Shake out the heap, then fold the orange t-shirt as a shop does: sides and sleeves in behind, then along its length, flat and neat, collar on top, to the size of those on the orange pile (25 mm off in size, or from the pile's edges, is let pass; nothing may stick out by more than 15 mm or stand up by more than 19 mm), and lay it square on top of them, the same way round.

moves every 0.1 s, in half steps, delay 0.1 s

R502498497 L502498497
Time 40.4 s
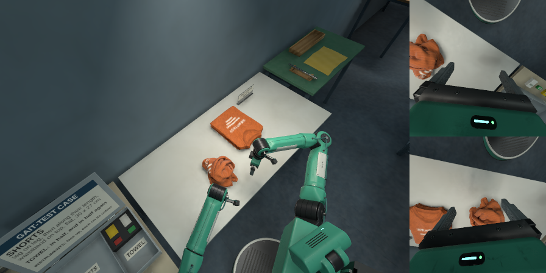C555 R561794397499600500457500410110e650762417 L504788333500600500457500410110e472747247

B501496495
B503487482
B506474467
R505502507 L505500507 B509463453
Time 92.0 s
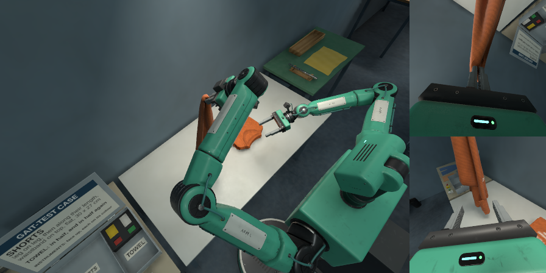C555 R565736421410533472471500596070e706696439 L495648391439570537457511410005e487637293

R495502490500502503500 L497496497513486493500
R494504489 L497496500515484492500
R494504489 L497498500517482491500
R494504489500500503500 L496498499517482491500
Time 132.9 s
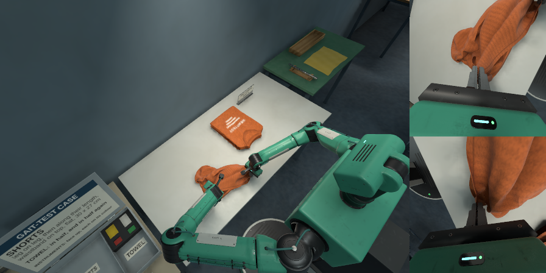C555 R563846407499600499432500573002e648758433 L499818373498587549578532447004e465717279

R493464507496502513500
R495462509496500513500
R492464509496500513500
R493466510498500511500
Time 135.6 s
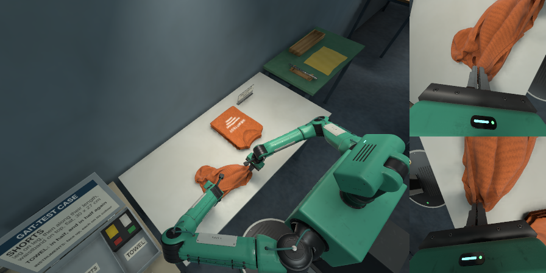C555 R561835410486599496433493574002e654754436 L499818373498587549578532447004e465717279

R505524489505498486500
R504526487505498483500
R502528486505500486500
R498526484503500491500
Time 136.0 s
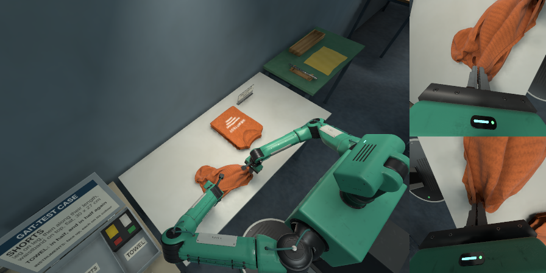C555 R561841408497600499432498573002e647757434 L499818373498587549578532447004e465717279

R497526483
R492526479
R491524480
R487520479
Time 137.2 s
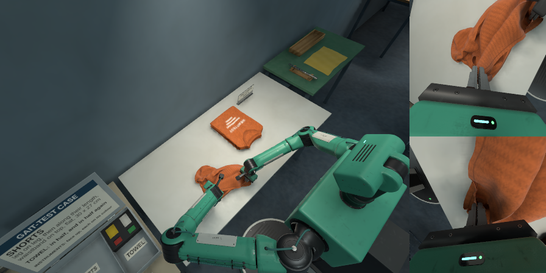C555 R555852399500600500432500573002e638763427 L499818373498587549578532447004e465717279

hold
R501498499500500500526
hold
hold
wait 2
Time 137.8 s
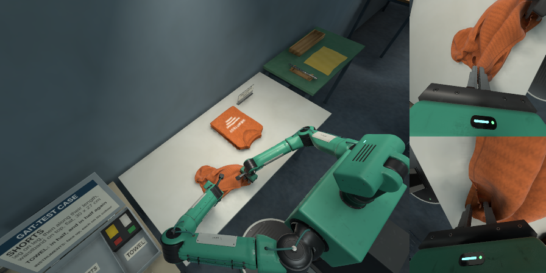C555 R555852399500600500432500573028e638763427 L499818373498587549578532447004e465717279

hold
hold
R503498500
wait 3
R503496500
R503494500
R503490500
R503486500
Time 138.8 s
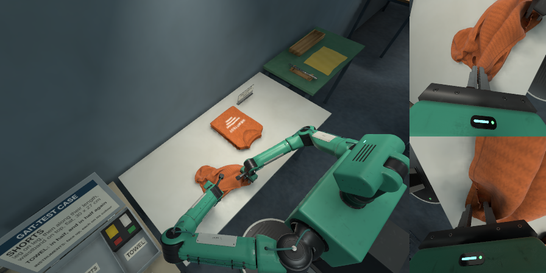C555 R556851399500600500432500573028e639763428 L499818373498587549578532447004e465717279

R503476500
R501466499
R503460500
R503458500500500500517
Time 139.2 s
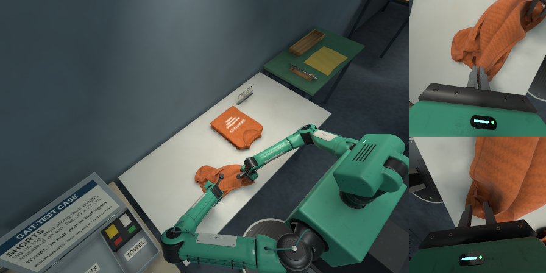C555 R556845400499600500432500573028e640760430 L499818373498587549578532447004e465717279

R504466501501504499500
R504476501501510499500
R506484503500520500500
R509488505500528500500
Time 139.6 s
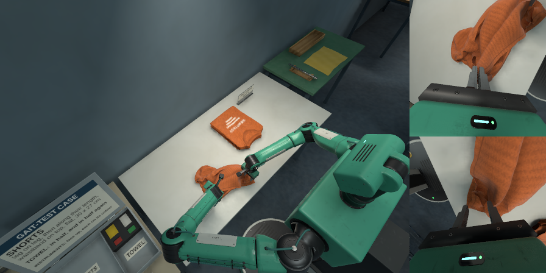C555 R556839400500600500436500577045e641759431 L499818373498587549578532447004e465717279

R513490507500532500500
R514492508501532501500
R517492511501534501500
R519492509500534500500
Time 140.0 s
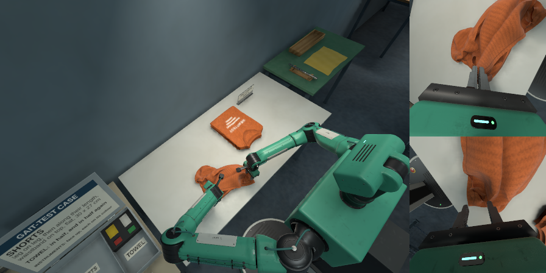C555 R559837402500600501457499590045e646760431 L499818373498587549578532447004e465717279

R519492509500532500500
R517494511500532500500
R517496511501534499500
R516496509501534499500
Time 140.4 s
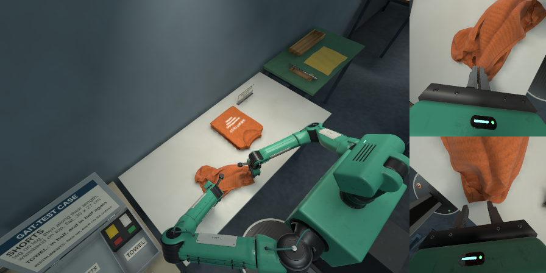C555 R562836404500600500481500598045e650761431 L499818373498587549578532447004e465717279

R513498507500534500500
R511498505501532501500
R510498504501532501500
R507498504500532500500
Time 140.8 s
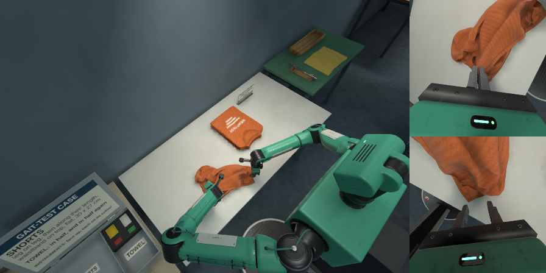C555 R565836406500600501507499600045e654762430 L499818373498587549578532447004e465717279

R509502503500530500500
R507502504500530500500
R506502503500528500500
R507502501500528500500
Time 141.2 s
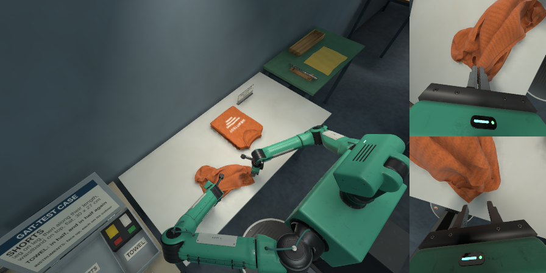C555 R566836407500600500531500595045e656764428 L499818373498587549578532447004e465717279

R507502501501528501500
R504502501503526500500
R504504501501524499500
R504504501500522500500
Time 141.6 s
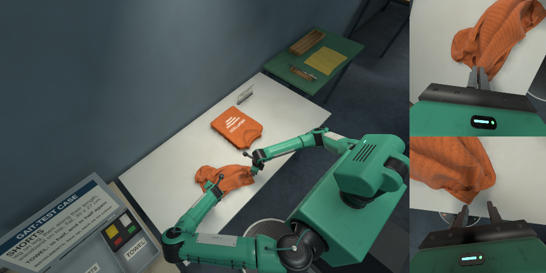C555 R567837408500600501549499587045e657766426 L499818373498587549578532447004e465717279

R504504501500522500500
R503502500500520500500
R504502498501518501500
R504504498501516501500
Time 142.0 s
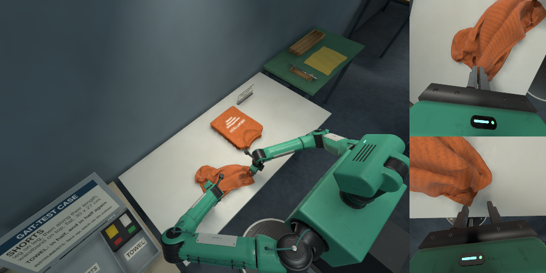C555 R568838408500600500563500578045e659768425 L499818373498587549578532447004e465717279

R501504499500514500500
R501502499500512500500
R503500500500510500500
R503500500500508500500
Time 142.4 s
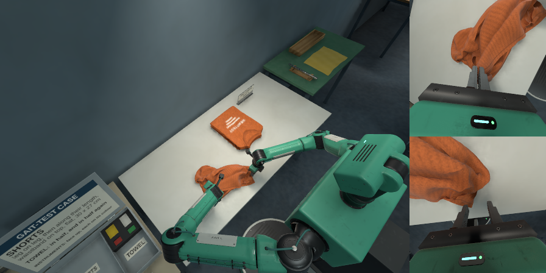C555 R568839408500600500571500571045e659769424 L499818373498587549578532447004e465717279

hold
R501500499500504500500
hold
hold
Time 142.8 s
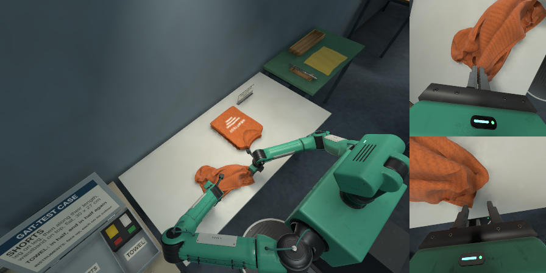C555 R568839408500600500574500568045e659769423 L499818373498587549578532447004e465717279

hold
R500502494501504501493
R498504490501508501500
R497510483500516500500
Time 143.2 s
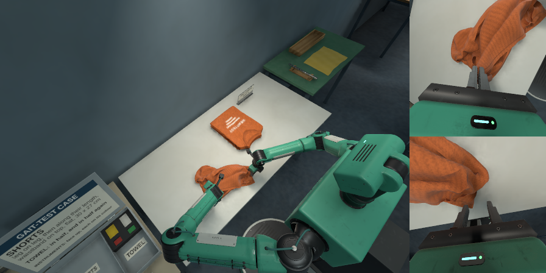C555 R567840407500600501576500565038e659770422 L499818373498587549578532447004e465717279

R495514482500522500500
R495520479500528500500
R495526479500532500500
R495528482501530501500
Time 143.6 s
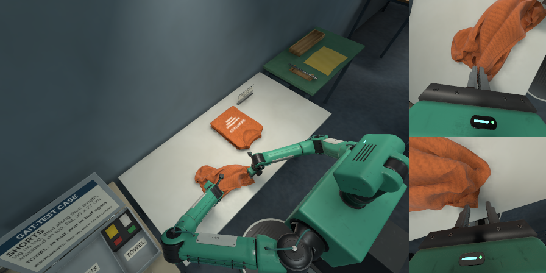C555 R566845403500600500588500548038e657774418 L499818373498587549578532447004e465717279

R495532485501528501500
R497530492501524501500
R500530494500518500500
R500522497500512500500
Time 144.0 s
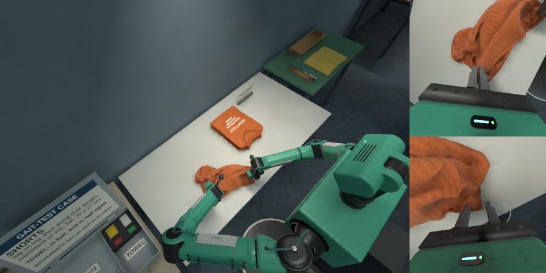C555 R565852401500600500595500531038e656778412 L499818373498587549578532447004e465717279

R501514499500508500500
R501506499
hold
hold
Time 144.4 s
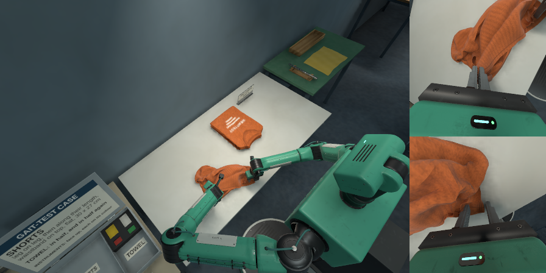C555 R565854401500600500596500528038e656779411 L499818373498587549578532447004e465717279

hold
R501500499
R501502499
R501504499
R501502499500500500481
hold
